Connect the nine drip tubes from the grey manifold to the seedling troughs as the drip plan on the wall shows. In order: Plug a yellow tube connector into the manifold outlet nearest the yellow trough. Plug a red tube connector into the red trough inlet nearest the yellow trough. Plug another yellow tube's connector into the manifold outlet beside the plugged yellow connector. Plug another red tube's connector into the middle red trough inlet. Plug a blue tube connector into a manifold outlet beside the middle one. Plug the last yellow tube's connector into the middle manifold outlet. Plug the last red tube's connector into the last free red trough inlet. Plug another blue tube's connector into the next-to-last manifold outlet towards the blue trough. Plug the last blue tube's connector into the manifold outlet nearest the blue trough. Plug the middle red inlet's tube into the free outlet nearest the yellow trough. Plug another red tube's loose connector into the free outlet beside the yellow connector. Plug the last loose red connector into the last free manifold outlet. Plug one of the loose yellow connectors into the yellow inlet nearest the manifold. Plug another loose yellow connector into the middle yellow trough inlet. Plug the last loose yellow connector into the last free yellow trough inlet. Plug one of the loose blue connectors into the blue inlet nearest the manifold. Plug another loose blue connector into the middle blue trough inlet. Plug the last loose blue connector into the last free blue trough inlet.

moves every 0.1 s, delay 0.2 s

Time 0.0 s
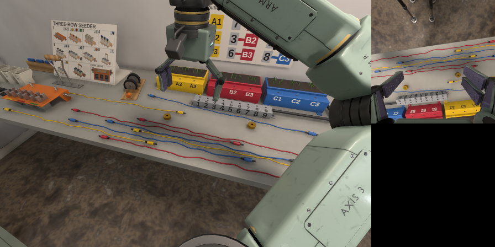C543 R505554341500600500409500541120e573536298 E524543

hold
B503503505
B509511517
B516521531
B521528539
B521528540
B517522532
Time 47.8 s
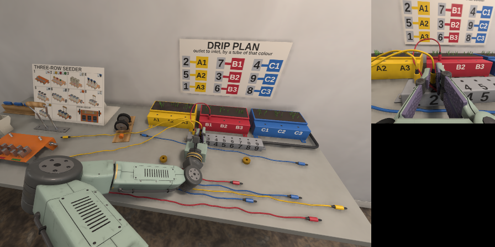C538 R520621393523501597597499477011e432578303 E509538

R500496500501500500510
hold
hold
hold
R500502499
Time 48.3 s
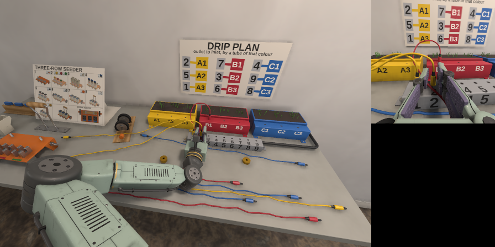C538 R520620393523500597597499477022e432578303 E509538

R498501492
R496500483e495497492
R494497475e490493486
R495493472e490490485
R503490479498500500500e497487494
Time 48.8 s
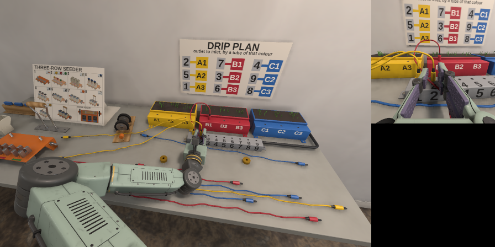C538 R519620388523500597597499477022e430577301 E509538

R515489492495500501500e507485508
R531489502491501503500
R542492508487501504500
R552493510483500504500
R558493509481500505500
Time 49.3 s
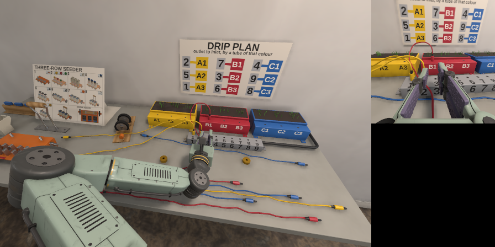C538 R524615382524508597597499476022e432569302 E509538

R560494504480498505500
R559495499479494504500e559487539
R558496492477487504500e567497540
R556497485474481503500e579495536
R550496476472476501500
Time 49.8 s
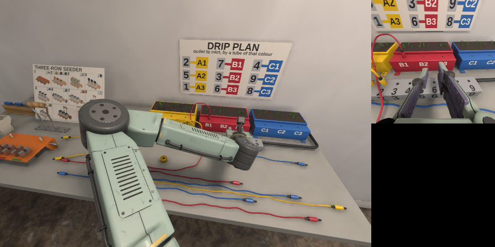C538 R557611385516545588598499482022e458555323 E509538

R542496467472472499500e577499519
R530497460473469496500e563498510
R519498457475467493500e546502505
R506498457477466491500e523503502
R495499457479466489500e502501500
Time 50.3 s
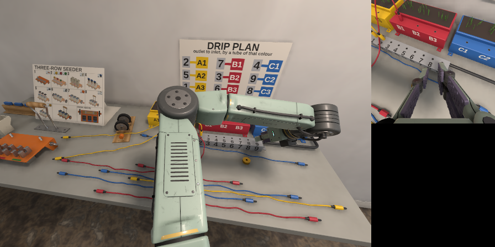C538 R579609369483582554595499531022e497554336 E509538

R483500459483465486500e479493497
R473502460485464485500e459497496
R462504465487464484500e439506493
R454507470489465483500e426516488
R453510479492469484500e424521482
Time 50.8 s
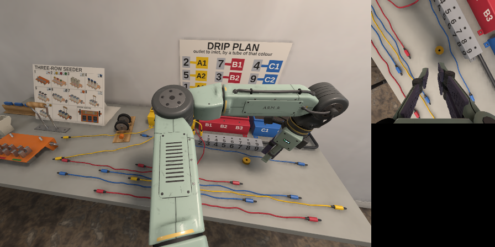C538 R573608347484598511557500582022e495553336 E509538

R457513487495475486500e432521477
R468516494497484491500e451518480
R478517498498492496500
R490512500
hold
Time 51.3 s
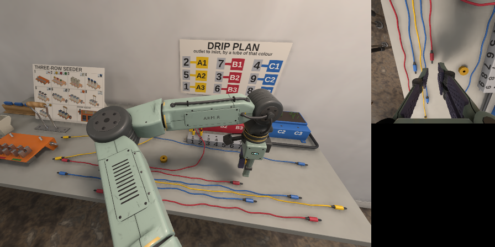C538 R553613339506600499518500598022e461562327 E509538

hold
hold
hold
R488514502500499500500
R479527504501498500500
R484530503e485515492
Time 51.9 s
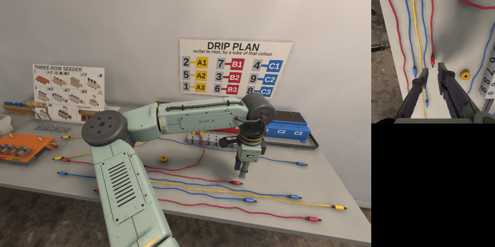C538 R551616338506600498516501599022e458564326 E509538

R495525500e493510497
R501518500
R501511500
R501508500
R500507500
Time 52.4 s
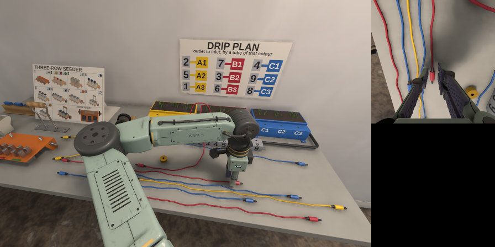C538 R545629339506600499514500599022e452571323 E509538

R500505500
hold
hold
R500502500500500499479
hold
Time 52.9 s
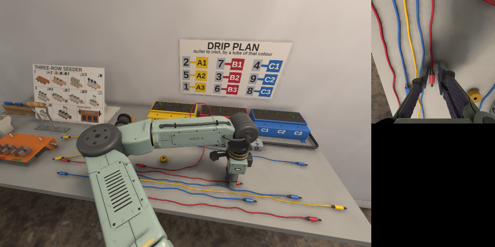C538 R545632340506600499514500599022e453572323 E509538

R500502499499500500500
hold
R500501499
hold
hold
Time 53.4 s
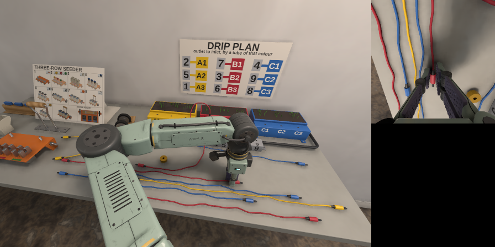C538 R545632340507600500514499599012e452573323 E509538

hold
R500497499
R500479499
R499462500e499480497
R499469500
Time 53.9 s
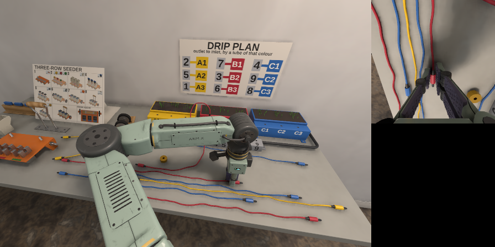C538 R545632339507600499514500599011e452573323 E509538

hold
hold
hold
hold
R500488501
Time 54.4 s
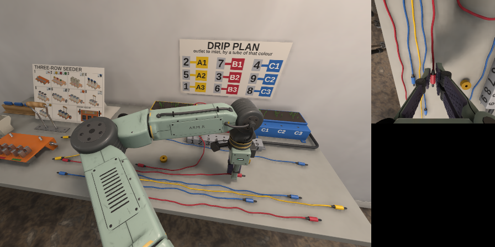C538 R545621339507600499514500599011e453567322 E509538

R500475504500501500500
R500464511500504503500
R501458520501508507500e519471506
R502460533504516514500e534464511
R502463545508524521500e548462514
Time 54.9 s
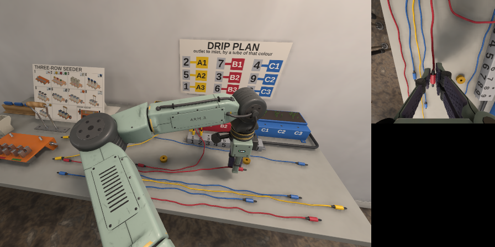C538 R545611342505600499517500599011e455563323 E509538

R502473551511527526500e550467512
R501481553515528527500e545473508
R501489552519529525500e533479503
R502495551521530523500e521483499
R502500550524530521500
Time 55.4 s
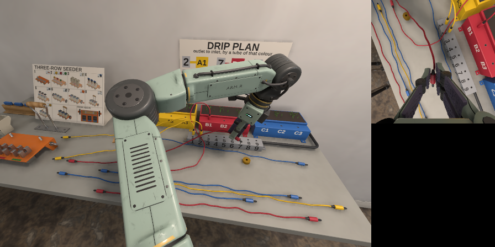C538 R546595362475596514551501586011e477546329 E509538

R503503547526530518500e495505501
R503508545528531515500e481523505
R504512542529530512500e473524502
R504515539530530508500e471519497
R505518535529530505500
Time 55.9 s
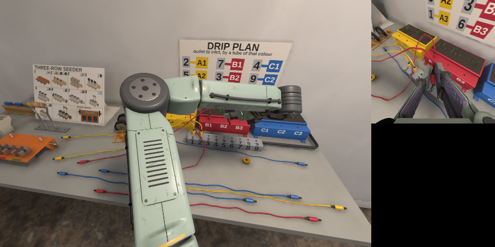C538 R547593389464565567588500547011e480545330 E509538

R506523529527528502500
R506526524523525500500
R505525520514518500500
R503521516505510500500
R502512508
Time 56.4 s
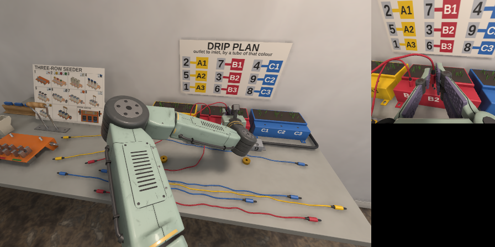C538 R550604410506513599600499494011e466558329 E509538

hold
hold
hold
hold
R499503499502501499500
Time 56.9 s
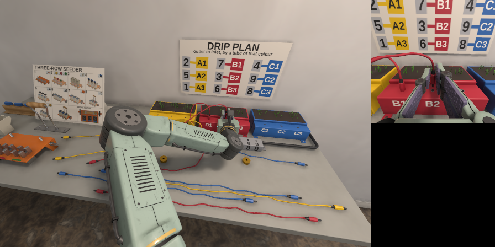C538 R551609414515509598599499485011e465563329 E509538

R499506498504501499500
R499508499
R501509499
R500508500
R500508500499500500500
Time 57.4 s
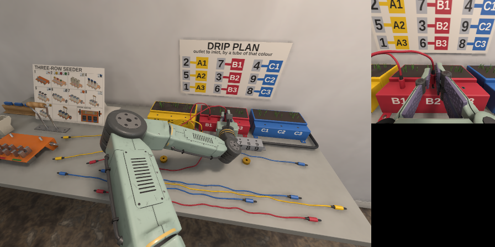C538 R550612413516505599599499484011e464566329 E509538

R500507501
hold
hold
R500512501497500500500
R500518501
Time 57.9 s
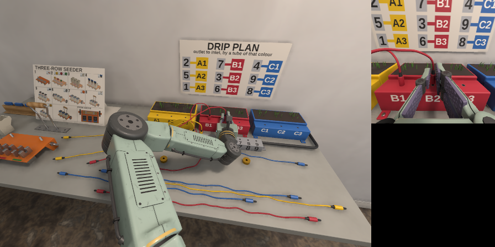C538 R551613413516505599599499484011e464568330 E509538

R500524501496500501500
R500529502494500501500
R500525502
R500524502
R500517501494500501500e501496500
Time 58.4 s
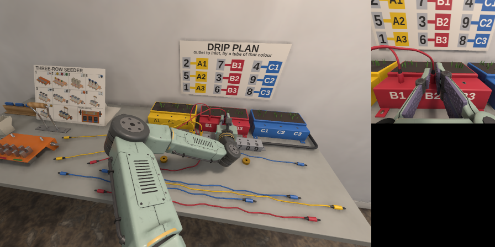C538 R551616414516504599599498485011e465571332 E509538

R500510501496500501500
R500503501497500501500
R500497500499500500500
R500496500
hold
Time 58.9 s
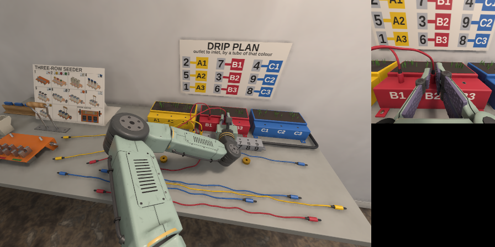C538 R551615413515505599599498485011e465569330 E509538

hold
R500496500501500500511
hold
hold
hold
